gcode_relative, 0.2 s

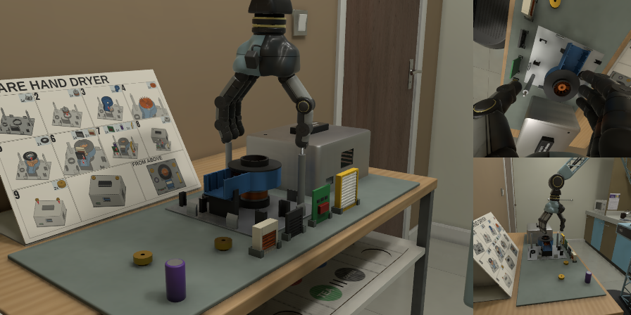R 659 -14 167, 4 1 -100, 90 43 4, 110, tips 0 -71 176, 30 63 178, 0 62 178, -30 63 178. Camera 14 625 339, 73 -64 -24, -66 -75 -1

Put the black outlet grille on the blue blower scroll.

G91 G1 X-9.9 Y3.9 Z-4.0 A0.3 B-0.4 C-1.7 S93.7
M100 (thumb) 0.0 5.2 -0.2
M100 (index) 0.0 -7.1 -0.2
M100 (middle) 0.0 -7.0 -0.2
M100 (ring) 0.0 -7.1 -0.2
